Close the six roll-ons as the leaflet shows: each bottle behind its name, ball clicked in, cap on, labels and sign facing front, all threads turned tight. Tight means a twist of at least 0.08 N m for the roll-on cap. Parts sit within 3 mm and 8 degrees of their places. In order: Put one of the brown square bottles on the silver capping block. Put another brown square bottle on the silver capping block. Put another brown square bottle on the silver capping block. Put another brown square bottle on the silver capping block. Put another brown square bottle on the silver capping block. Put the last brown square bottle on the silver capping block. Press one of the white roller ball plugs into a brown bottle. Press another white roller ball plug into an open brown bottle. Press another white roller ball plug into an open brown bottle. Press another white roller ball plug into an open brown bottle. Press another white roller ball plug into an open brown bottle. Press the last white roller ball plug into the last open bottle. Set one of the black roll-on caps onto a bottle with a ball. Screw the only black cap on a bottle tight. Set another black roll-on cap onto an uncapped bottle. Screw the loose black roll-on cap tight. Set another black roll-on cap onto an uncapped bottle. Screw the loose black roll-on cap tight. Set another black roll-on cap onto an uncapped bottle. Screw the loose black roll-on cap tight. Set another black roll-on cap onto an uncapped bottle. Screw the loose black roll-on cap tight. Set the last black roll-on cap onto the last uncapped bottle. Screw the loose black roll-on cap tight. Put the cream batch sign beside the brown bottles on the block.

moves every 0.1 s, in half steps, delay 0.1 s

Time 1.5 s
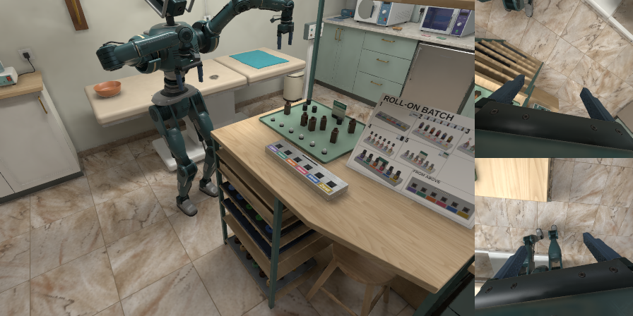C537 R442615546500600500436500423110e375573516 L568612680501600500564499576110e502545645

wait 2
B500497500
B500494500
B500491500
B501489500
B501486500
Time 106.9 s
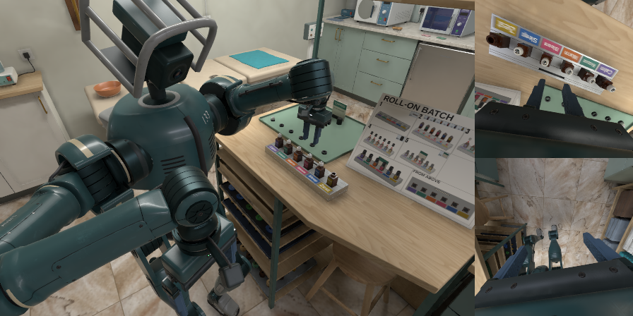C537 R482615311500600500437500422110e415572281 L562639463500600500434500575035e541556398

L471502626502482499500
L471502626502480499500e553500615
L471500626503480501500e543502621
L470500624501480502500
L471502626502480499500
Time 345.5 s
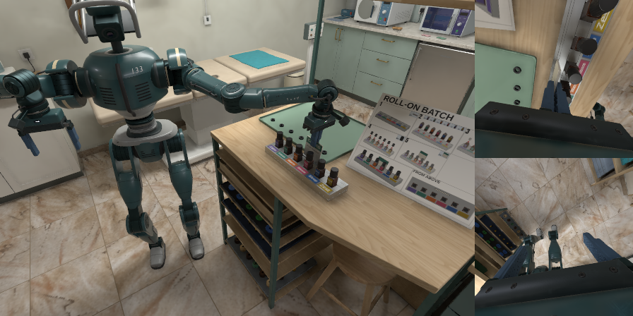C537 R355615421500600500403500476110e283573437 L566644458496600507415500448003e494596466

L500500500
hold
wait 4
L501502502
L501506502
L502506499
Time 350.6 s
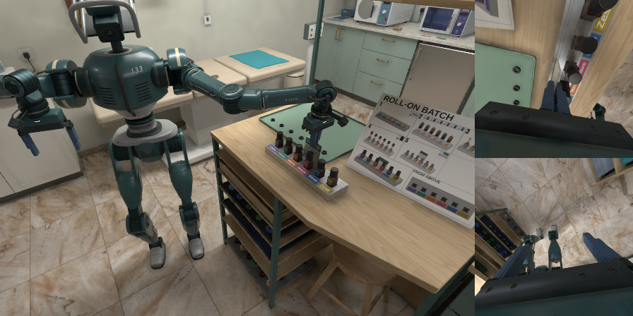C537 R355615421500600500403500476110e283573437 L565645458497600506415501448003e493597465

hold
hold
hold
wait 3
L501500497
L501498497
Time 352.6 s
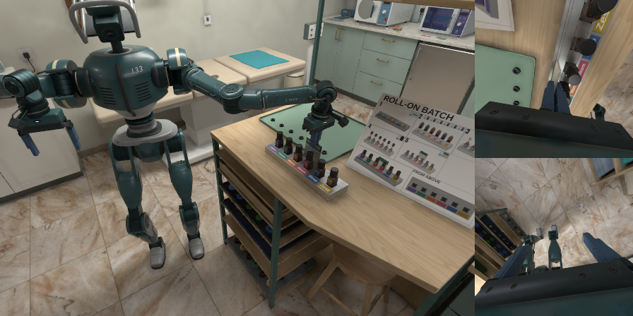C537 R355615421500600500403500476110e283573437 L565645458497600507415501448003e493597465

L501490504
hold
hold
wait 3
L501498502
L499500503
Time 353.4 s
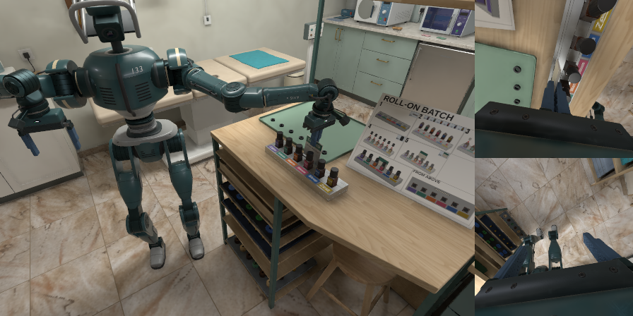C537 R355615421500600500403500476110e283573437 L565643458495600507415500448003e494596466

L499504503
L500506500
L501506497
L502506499
L502508499
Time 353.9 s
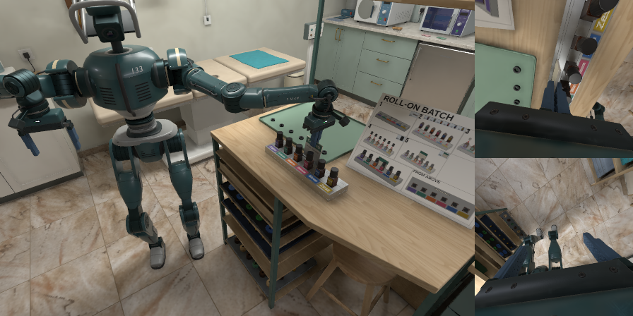C537 R355615421500600500403500476110e283573437 L565644458495600507415500448003e494596466

L500508500
L500510500
L502500499
hold
hold
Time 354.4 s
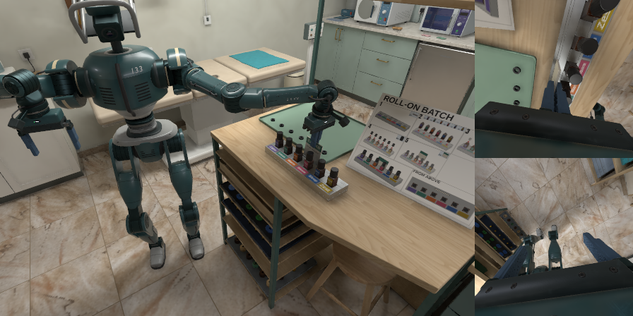C537 R355615421500600500403500476110e283573437 L566644458495600507415500448003e494596466

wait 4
L499500498
L501500497
L501502497
L502504499
L500508500
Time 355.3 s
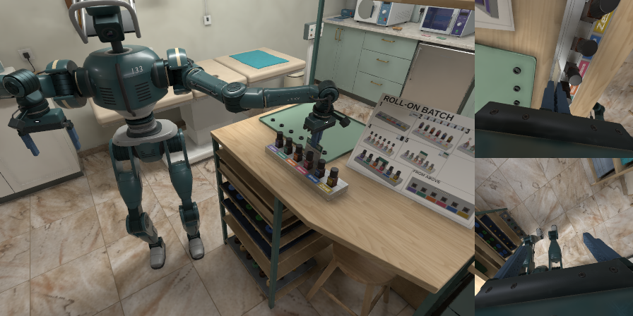C537 R355615421500600500403500476110e283573437 L566645458495600507415500448003e495596466

L500512500
L502500499
hold
hold
hold
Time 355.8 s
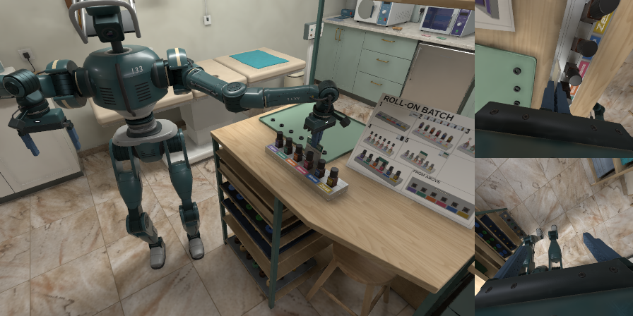C537 R355615421500600500403500476110e283573437 L566645458495600507415500448003e495596467

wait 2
L498498501
L496496501
L494496502
L493498504
hold
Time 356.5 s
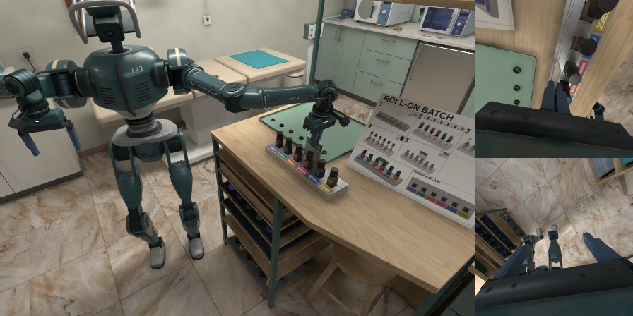C537 R355615421500600500403500476110e283573437 L565644458495600507415500448003e494596466

hold
hold
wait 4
L501502502
L501504502
L500506500
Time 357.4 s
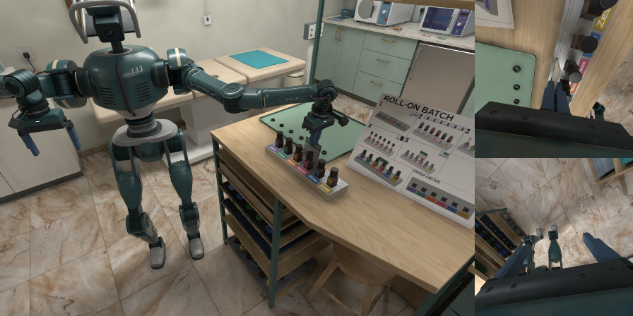C537 R355615421500600500403500476110e283573437 L565644459495600507415500448003e494596465

L500506500
L499506498
L501506497
L501508496
L499510498
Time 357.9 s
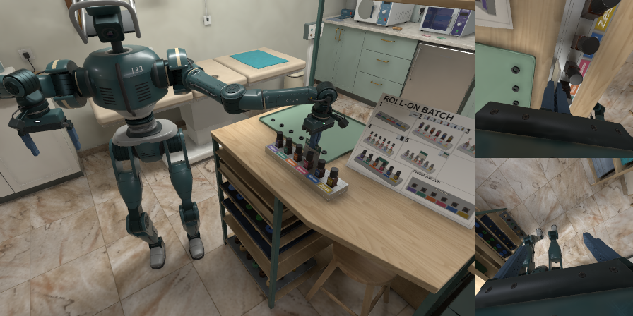C537 R355615421500600500403500476110e283573437 L565646458495600507415500448003e494597465

L500510500497500499500
L499510503495500497500
L499510503494500496500
L497510503494500496500
L497508503494500496500
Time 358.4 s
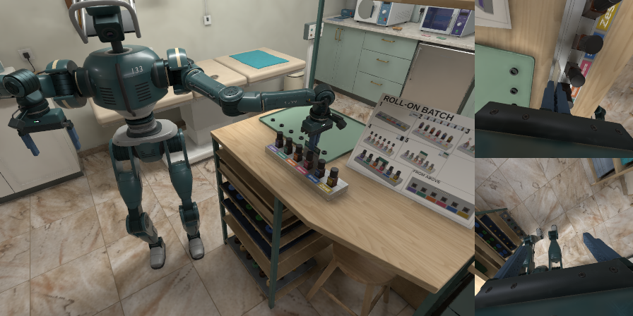C537 R355615421500600500403500476110e283573437 L565649459497600504415500448003e492599464

L497508505494500496500
L499510504495500497500
L499510503
L500508500499500498500
L500500500500500500500
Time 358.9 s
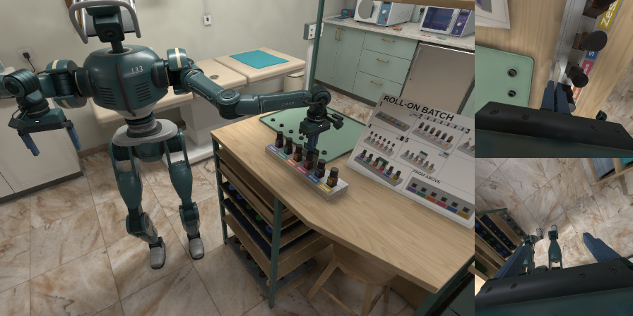C537 R355615421500600500403500476110e283573437 L564651460500600500415500448003e490600463

hold
hold
hold
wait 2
L500500500500500500540
L500500500499500498540
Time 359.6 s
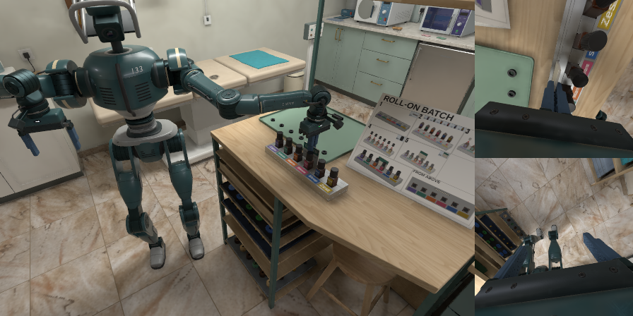C537 R355615421500600500403500476110e283573437 L564651460500600500415500448003e490600463

L500500500499500498540
L500500500500500500540
L500500500500500500540
hold
hold
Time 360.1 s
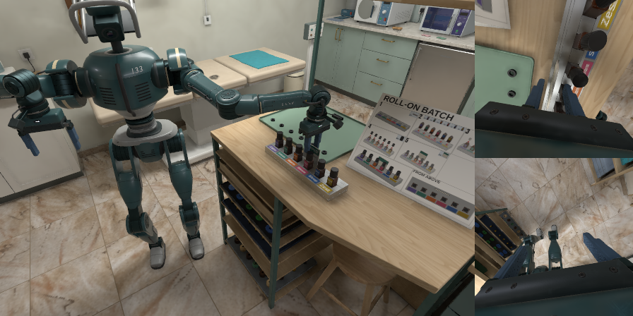C537 R355615421500600500403500476110e283573437 L564651460500600500415500448042e489600462

hold
hold
hold
hold
L500490500
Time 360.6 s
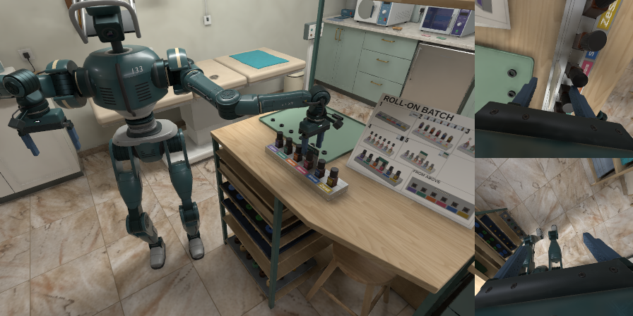C537 R355615421500600500403500476110e283573437 L564651460500600500415500448064e489600462

L500474500
L498444501
L495416504
L485400507
L475396513e481440487
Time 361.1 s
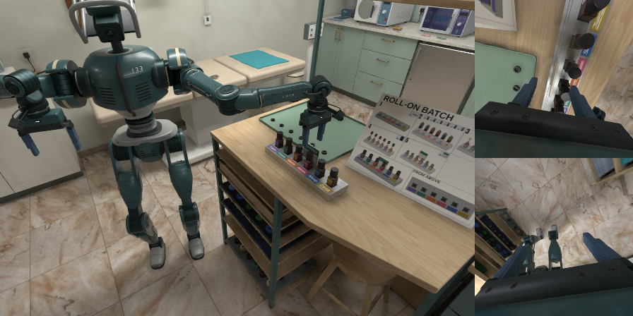C537 R355615421500600500403500476110e283573437 L564640460500600500415500448064e489595462

L453404522e463424477
L433422533e435418469
L422448539e433440470
L422472539e434462474
L441496531e449478481
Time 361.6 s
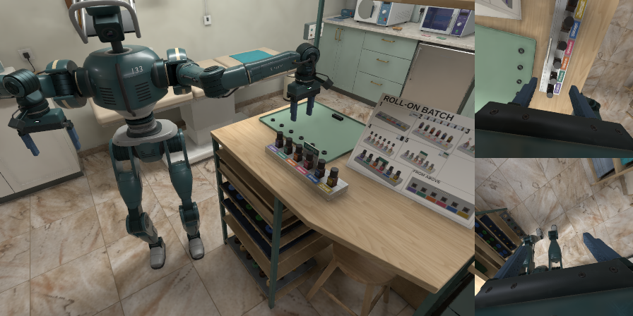C537 R355615421500600500403500476110e283572437 L551617467501600499415501448064e478577455

L466508518e467484490
L485510507e486492496
L494506502
hold
hold
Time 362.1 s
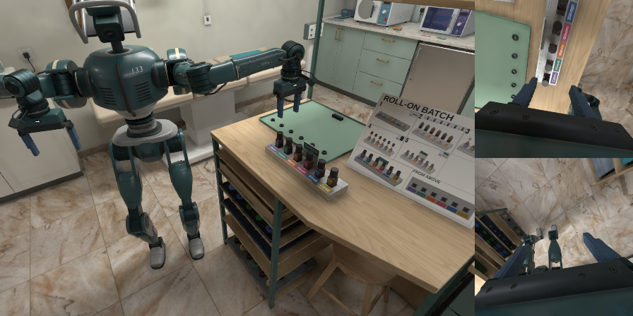C537 R355615421500600500403500476110e283573437 L542617471501600500415501448064e470573452

hold
hold
hold
hold
hold
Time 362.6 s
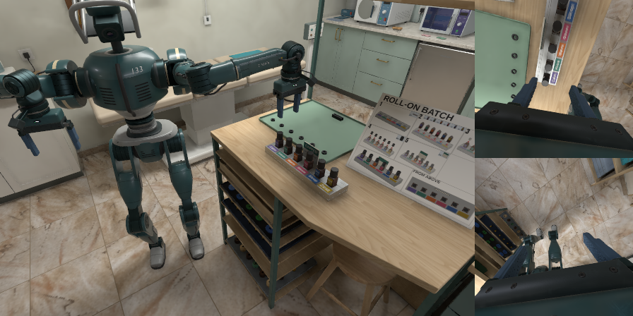C537 R355615421500600500403500476110e283573437 L542617471501600500415501448064e470573452

hold
hold
hold
hold
hold
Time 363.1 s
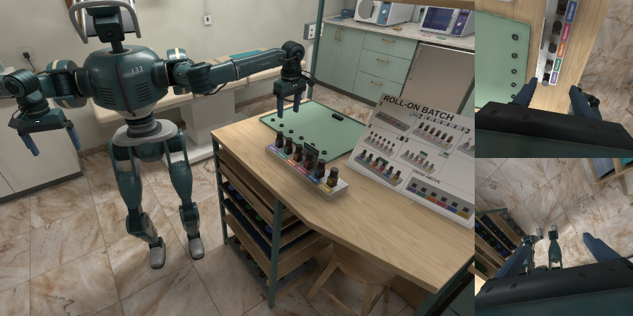C537 R355615421500600500403500476110e283573437 L542617471501600500415501448064e470573452

done
